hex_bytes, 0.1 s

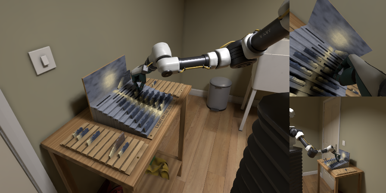R -50 406 761, -4 99 13, -85 -10 51, 0, tips 15 40 124, 16 56 125, 6 45 65, -10 42 58, -22 41 52. Base. Camera 1354, -3 52 86, 100 6 0

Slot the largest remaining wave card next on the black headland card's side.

8107FA8187F57F07FEFFF800800800800800800800800800800800800800800800800800800
